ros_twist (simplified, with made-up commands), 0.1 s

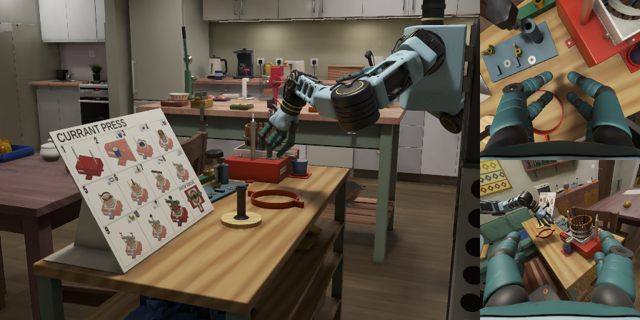R 303 -289 301, 51 84 -19, 81 -54 -22, 112, tips 19 -66 131, 19 66 131, -19 66 131, -19 -66 131. L 470 158 127, 43 -13 -90, -50 -86 -11, 20, tips 19 18 131, 19 -18 131, -19 -19 131, -19 18 131. Base. Camera 26 1590 424, 35 -91 -21, -93 -35 0

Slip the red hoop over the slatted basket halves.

right_twist: {linear: {x: 0.000, y: 0.000, z: 0.000}, angular: {x: 0.00, y: 0.00, z: 0.00}}
right_gripper: {position: 0.112}
right_thumb: {thumb_x: 0.000, thumb_y: 0.000, thumb_z: 0.000}
right_index: {index_x: 0.000, index_y: 0.000, index_z: 0.000}
right_middle: {middle_x: 0.000, middle_y: 0.000, middle_z: 0.000}
right_ring: {ring_x: 0.000, ring_y: 0.000, ring_z: 0.000}
left_twist: {linear: {x: -0.050, y: 0.137, z: -0.116}, angular: {x: -0.12, y: 0.50, z: 0.98}}
left_gripper: {position: 0.021}
left_thumb: {thumb_x: 0.000, thumb_y: 0.000, thumb_z: 0.000}
left_index: {index_x: 0.000, index_y: 0.000, index_z: 0.000}
left_middle: {middle_x: 0.000, middle_y: 0.000, middle_z: 0.000}
left_ring: {ring_x: 0.000, ring_y: 0.000, ring_z: 0.000}
cmd_vel: {linear: {x: 0.000, y: 0.000}, angular: {z: 0.00}}
